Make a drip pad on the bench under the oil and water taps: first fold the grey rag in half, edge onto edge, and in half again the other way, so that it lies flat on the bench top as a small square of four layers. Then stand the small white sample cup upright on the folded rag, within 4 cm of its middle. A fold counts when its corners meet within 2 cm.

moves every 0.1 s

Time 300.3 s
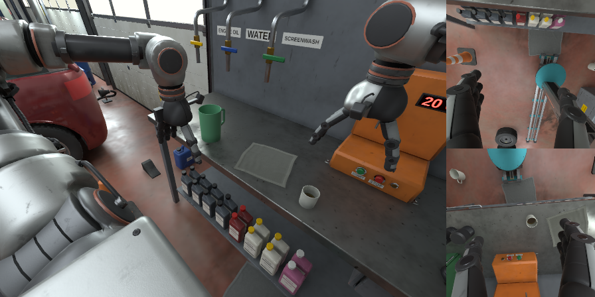C537 R574562337500600500430500572126t500425645i523574647m500574647r477574647e604519258 L474580364500600500570500428126t500576645i523426647m500426647r477426647e396514336

hold
B502500505
B507500517
B514500532
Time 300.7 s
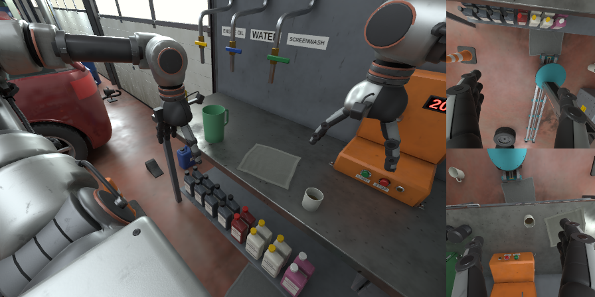C537 R574562338500600500430500572126t500425645i523574647m500574647r477574647e604519257 L474580364500600500570500428126t500576645i523426647m500426647r477426647e397514337

B521500547
B526499558
B528497565
B529496568
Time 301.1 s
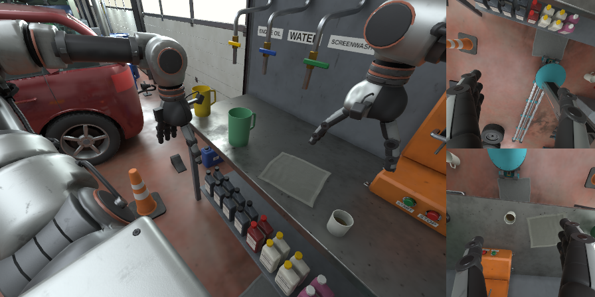C537 R574562337500600500430500572126t500425645i523574647m500574647r477574647e603519254 L474580363500600500570500428126t500576645i523426647m500426647r477426647e398514337

B527495567
B524494562
B520494552
B515495539
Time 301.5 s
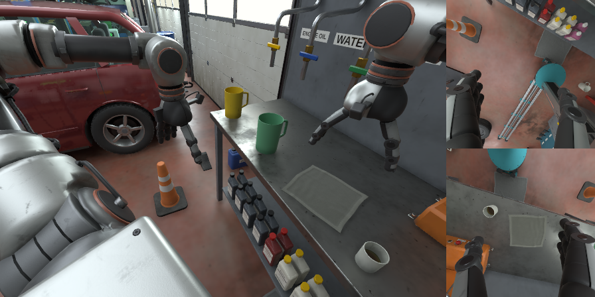C537 R574562337500600500430500572126t500425645i523574647m500574647r477574647e603519256 L474580363500600500570500428126t500576645i523426647m500426647r477426647e397514336

B509497523
hold
hold
B500500500
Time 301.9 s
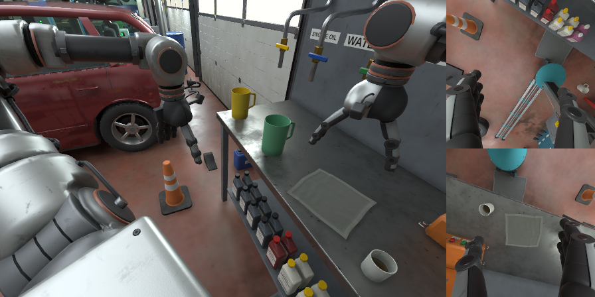C537 R574562337500600500430500572126t500425645i523574647m500574647r477574647e604519258 L474580364500600500570500428126t500576645i523426647m500426647r477426647e396514336

Li500497499r500497499
Li500489495r500489495
Li500480489r500482491
Li500481488r500481489
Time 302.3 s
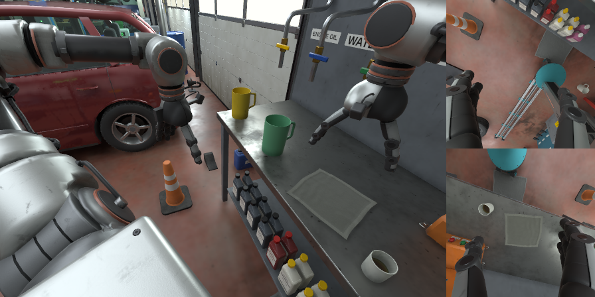C537 R574562337500600500430500572126t500425645i523574647m500574647r477574647e604519258 L474580363500600500570500428126t500576645i523413640m500426647r477413641e396514335

Li500484489r500484490
Li500489492r500489491
Lr500491493
Li500495496
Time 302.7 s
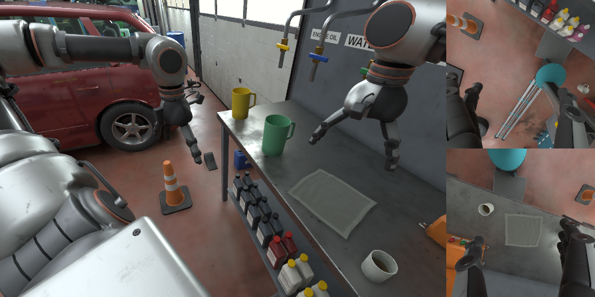C537 R574562337500600500430500572126t500425645i523574647m500574647r477574647e604519258 L474580364500600500570500428126t500576645i523399631m500426647r477399631e396514335

hold
Ri500503499r500503499
Ri500512495r500512495
Ri500518491r500518491
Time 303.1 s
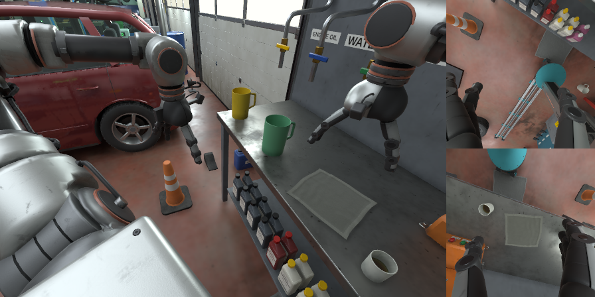C537 R574562337500600500430500572126t500425645i523580644m500574647r477580644e604519258 L474580364500600500570500428126t500576645i523397629m500426647r477397629e396514336

Ri500518490r500518490
Ri500518487r500518487
Ri500513490r500513490
hold
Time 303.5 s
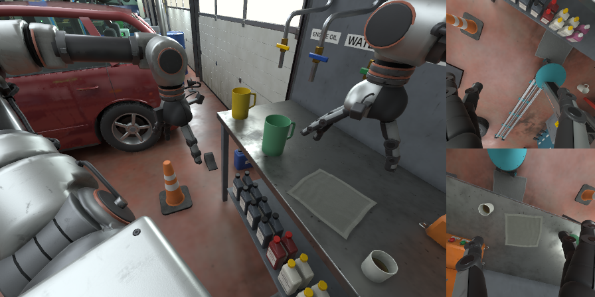C537 R574562337500600500430500572126t500424645i523598633m500574647r477598633e604519258 L474580364500600500570500428126t500576645i523397629m500426647r477397629e396514335

hold
hold
L500501500500499500500
L500502500499497499500e498505501
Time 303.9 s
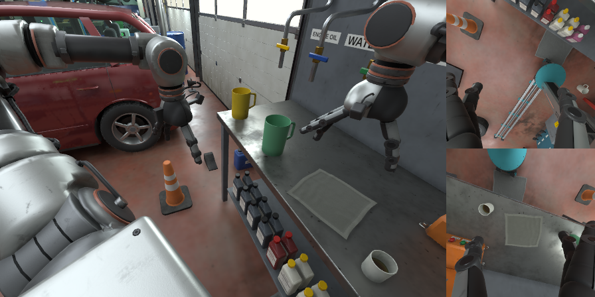C537 R574562337500600500430500572126t500424645i523602629m500574647r477602629e604519258 L474580363500600500571500429126t500576645i523397629m500426647r477397629e396514336

L501504499498493497500e495512502
L501508498497489496500e493519504
L503511497496486496500e493525507
L507513496494482495500e493532510
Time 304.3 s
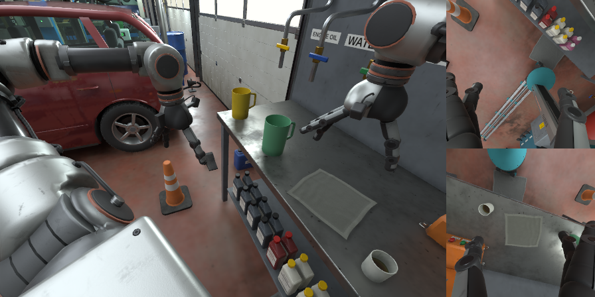C537 R574562337500600500430500572126t500424645i523602629m500574647r477602629e604519258 L476584362507600495582492443126t500576645i523397629m500426647r477397629e394522337

L511515495493480495500e496539514
L516517493491479495500e499541516
L522517491490478496500e506543520
L528516489490477498500e512544524
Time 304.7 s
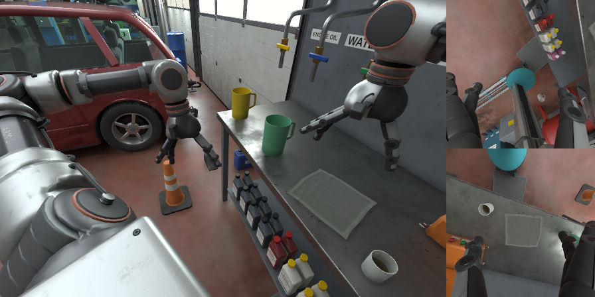C537 R574562337500600500430500572126t500424645i523602629m500574647r477602629e604518258 L484591359517597485595480475126t500576645i523397629m500426647r477397629e394539344

L534514487489478499500e520543529
L538511484490479501500
Re500500500 L541507482491480504500e537530531
L542504480493481506500e543523532
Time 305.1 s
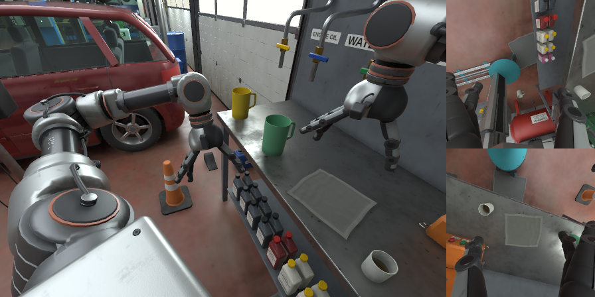C537 R574562337500600500430500572126t500424645i523602629m500574647r477602629e604519258 L501595351519595477598482509126t500576645i523397629m500426647r477397629e406556357

L542499480496483507500e549513531
L539497480498484508500e549504527
L536494480501484508500e551495524
L532494481503484508500e549488519
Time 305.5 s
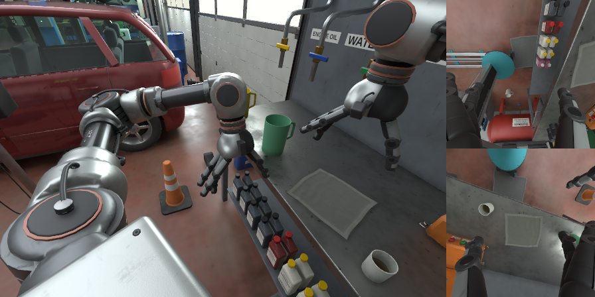C537 R574561337500600500430500572126t500424645i523602629m500574647r477602629e603518258 L517593342513597481594494533126t500576645i523397629m500426647r477397629e428557369

Re501497500 L526492484505485508500e546483515
L522492487507487508500e541477511
L517494489508488506500e538478506
L514493492508489505500e530478504
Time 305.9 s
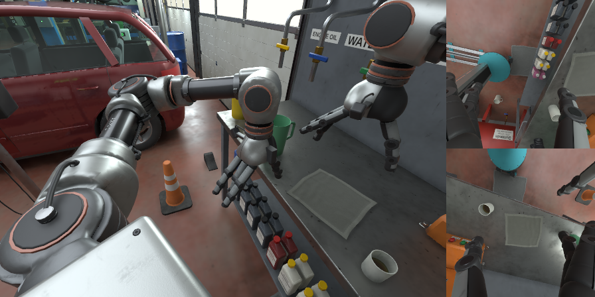C537 R574562337500600500430500572126t500424645i523602629m500574647r477602629e603518258 L526590337505600493586499551126t500576645i523397629m500426647r477397629e447549374

L510494494507491504500e524481502
L507495496506493502500e517487501
L504497498504495501500e510491500
hold
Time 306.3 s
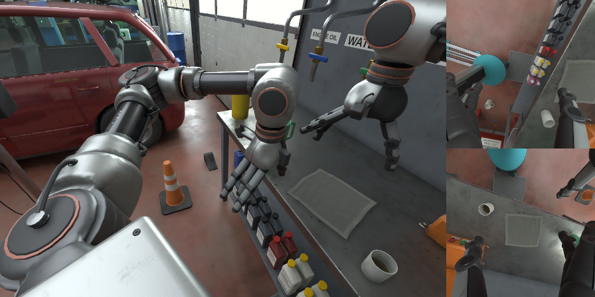C537 R574562338500600500430500572126t500424645i523602629m500574647r477602629e603518258 L529589336502600501581498559126t500576645i523397629m500426647r477397629e455543374

L500500500
hold
hold
hold
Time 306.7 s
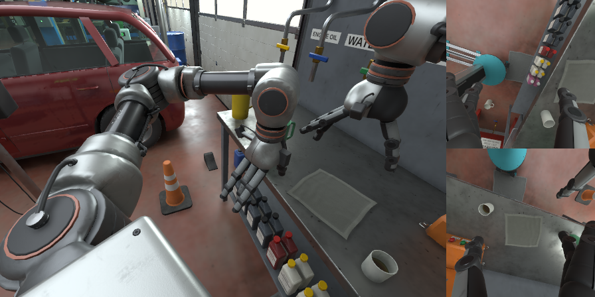C537 R574562337500600500430500572126t500424645i523602629m500574647r477602629e604518258 L529589336502600501581498559126t500576645i523397629m500426647r477397629e455543374

R502506499500505500500t500505500m500495500 L504503503t500495500m500506500
R505512498500510500500t500511500m500489500 L509506507t500489500m500511500
R508520497501515501500t500512500m500489500 L514509511t500488500m500512500
R511526496501520501500t500510499m500489499 L517512514t500490500m500511500
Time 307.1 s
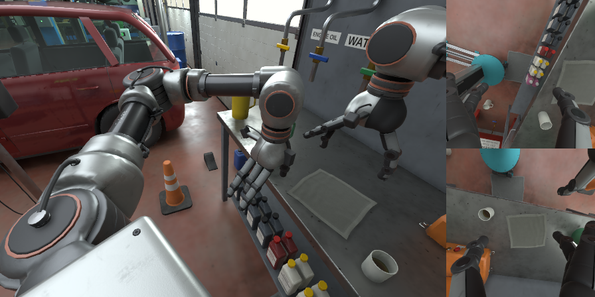C537 R577569336500600501444499583110t500435645i523602629m500563647r477602629e607520257 L533592339502600501581498559110t500565645i523397629m500438647r477397629e457544375

R513530495501524501500t500508499m500489499 L520515516t500492500m500511500
R512530495502525501500t500506500m500489500 L522516518t500494500m500511500
R512531494502525501500t500506500m500488500 L523516518t500494499m500511499
R513531494502526500500t500506500m500487500e514507490 L523516518t500494499m500511500
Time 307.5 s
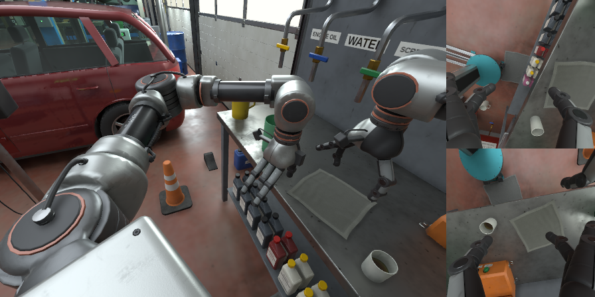C537 R582582334499600503479496598090t500442645i523602629m500549647r477602629e614525253 L543599347501600500581499559090t500558645i523397629m500450646r477397629e463547375

R512532494502526500500t500508500m500488500e512506491 L523516518501500500500t500493499m500512500
R512531495502525500500t500508500m500488500e511508492 L523516519t500492499m500512500
R512531495502525500500t500509500m500488500e511510493 L523516519t500491500m500512500
R512531495502525500500t500509500m500488500e510510494 L523516519t500491500m500512500
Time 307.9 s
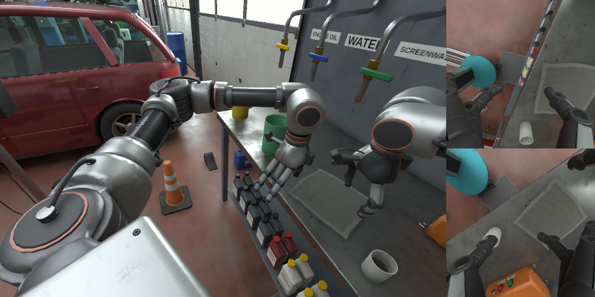C537 R587596332501600506518494598067t500450645i523602629m500535647r477602629e619529249 L553606355501600501581499559068t500550645i523397629m500464647r477397629e471551375

R512532494502525500500t500509500m500488500e509510494 L523516518t500491500m500512500
R512532494502526500500t500509500m500488500 L522517518t500491500m500512500
R512531495502526499500t500509500m500495500 L522517518t500491500m500505500
R511531495501525499500t500511500m500495500 L521518517t500489500m500505500
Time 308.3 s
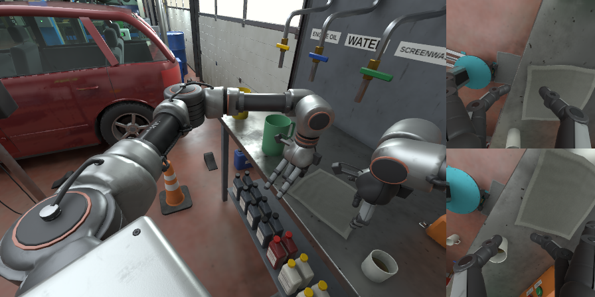C537 R593610329505600507554491584047t500460645i523602629m500524647r477602629e622533247 L563613363501600501581499559048t500540645i523397629m500475647r477397629e479554374

R509531496501525499500t500511500 L518520514t500488500m500503500
R507530497502524499500t500512500e501510502 L513522511t500488500
R503524498501518499500t500512499 L507518506t500488500
R501516499501512499500t500507498i500499501m500490497r500499501 L502513502t500494499i500502502m500511497r500501501
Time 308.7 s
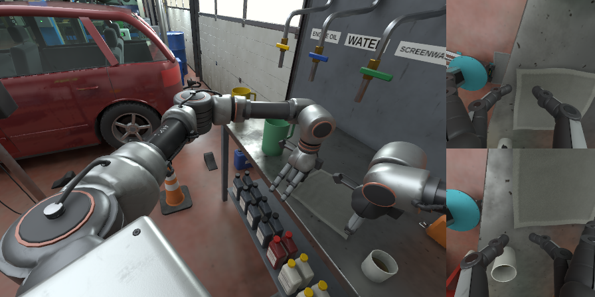C537 R595621328508599507577489563032t500472645i523602629m500522647r477602629e622538248 L568622367501600501581499559032t500528645i523397629m500478647r477397629e484558372

R500509500501508500500t500503499i500500499m500499500r500500499 L500508500t500498500i500500501m500501500r500501500
R500505500500504500500t500503499m500497499 L499505499t500498500m500502500
R500503500t500510498i500498501m500489496r500498501 Lt500497500m500495501
Rt500501501i500502498m500504501r500502498 L500501500r500499499
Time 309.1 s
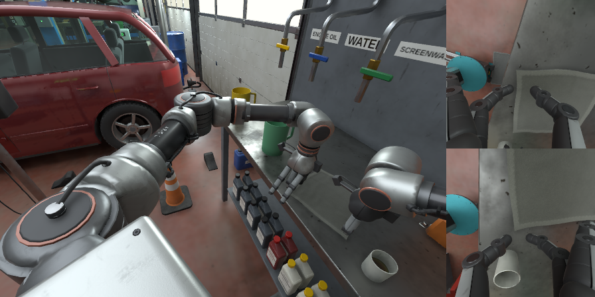C537 R596624328509599506580489559018t500478644i523598633m500514644r477598633e622540249 L567623367501600501581498559028t500525645i523398630m500480646r477398629e484559372

Rt500501501i500502498r500502498 Lt500498500i500499499r500499500
Ri500502498m500509503r500502498
R500501501i500502498r500502498 L500501501
R501509504 L501510503i500498498
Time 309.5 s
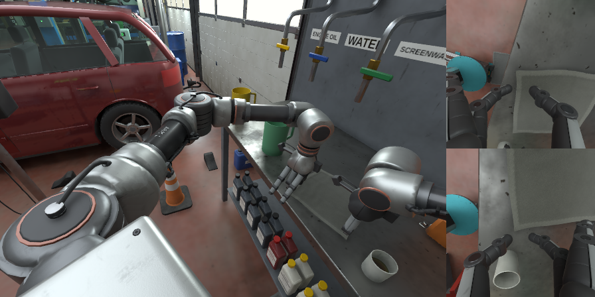C537 R596624329509599506580489559027t500477645i523596635m500521647r477596635e622540249 L568624367502600501581498559028t500524645i523399631m500478646r477397629e484559373

R502518506 L501519505e503506499
R502521506 L501521505500499500500e502506499
R501520504 L501519503
R500516501 L500516501
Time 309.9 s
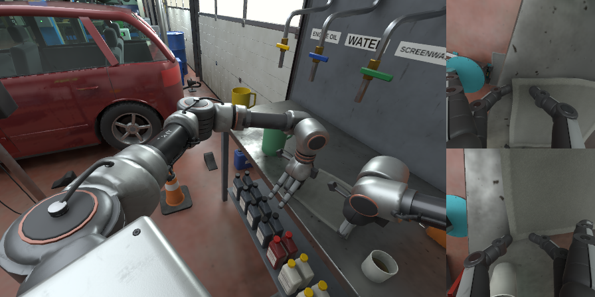C537 R596633331509599506580489559027t500477645i523596635m500522647r477596635e621546251 L568633369501600501581498559028t500524645i523399631m500478646r477398629e485562372

R500513500 L500513500
R500507500 L500507500
R501506500
Rt500497501
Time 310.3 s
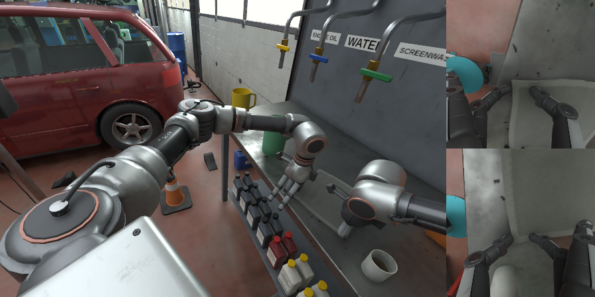C537 R596634331509599506580489559025t500479644i523596635m500522647r477596635e621548253 L569635369502600502580497559028t500523644i523399631m500478646r477398629e486564372

hold
Li500498498m500501500
R502504501t500496502 Lt500497500i500500499m500506499r500501501
R502503501t500499502i500507494m500497500r500507494 L500504501t500492498i500502502m500513496r500503503
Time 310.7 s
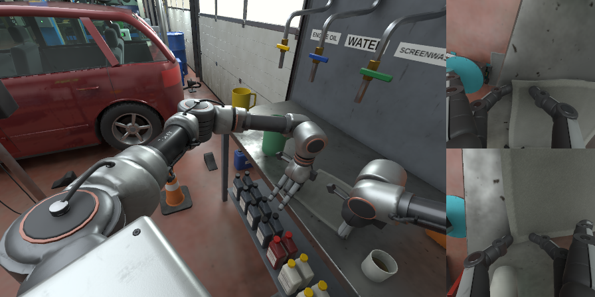C537 R596634331508599506580489559026t500478644i523596635m500522647r477596635e621548252 L569635369502600502580497559025t500523644i523401632m500480646r477398630e486564372

Rt500503501m500495500 Lt500484494i500503503m500524490r500505505
Rm500495500 Lt500475490i500504503m500534482r500507506
Rt500504500m500495500 Lt500477490i500506504m500529484r500508506
Rt500504500m500494500 Li500506505m500524487r500507505
